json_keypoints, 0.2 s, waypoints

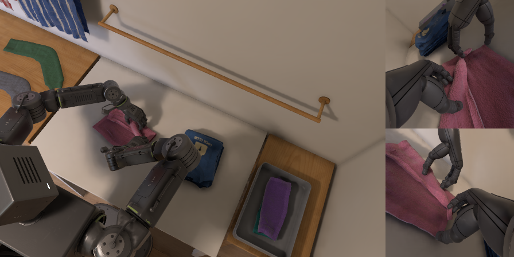R 435 -18 833, 13 -1 -99, 99 -9 14, 51, tips 12 8 104, 17 71 106, 3 71 105, -11 71 102, -23 73 92. L 522 48 831, -11 0 -99, -9 100 1, 44, tips 12 -11 105, 18 -67 105, 3 -68 105, -11 -68 102, -23 -70 92. Base. Camera 94 -347 1999, 41 12 -90, 44 -90 8
{"right": {"points": [419.1, -16.3, 951.6, 400.2, -15.0, 827.9, 470.3, -21.0, 837.5], "thumb": [12.2, 7.8, 104.4], "index": [17.3, 71.3, 105.5], "middle": [3.1, 71.5, 105.4], "ring": [-11.0, 71.4, 102.1], "little": [-23.3, 73.0, 91.6]}, "left": {"points": [535.3, 48.2, 949.9, 519.6, 79.7, 830.8, 525.3, 16.0, 830.4], "thumb": [12.4, -11.1, 104.5], "index": [17.8, -67.5, 105.1], "middle": [3.3, -67.8, 105.2], "ring": [-10.5, -68.0, 102.1], "little": [-22.9, -69.5, 92.0]}, "base": [0.0, 0.0, 0.000]}

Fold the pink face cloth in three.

{"right": {"points": [419.1, -16.2, 951.6, 400.4, -14.9, 827.9, 470.2, -20.9, 837.5], "thumb": [12.2, 7.7, 104.4], "index": [16.8, 71.0, 105.5], "middle": [3.3, 71.4, 105.7], "ring": [-10.9, 70.8, 102.1], "little": [-23.2, 73.0, 91.6]}, "left": {"points": [535.1, 47.9, 945.1, 519.4, 79.3, 826.0, 525.1, 15.8, 825.6], "thumb": [12.5, -11.4, 104.3], "index": [17.8, -68.0, 105.2], "middle": [3.3, -67.9, 105.2], "ring": [-10.5, -68.1, 102.1], "little": [-22.8, -69.7, 91.9]}, "base": [0.0, -0.1, 0.000]}
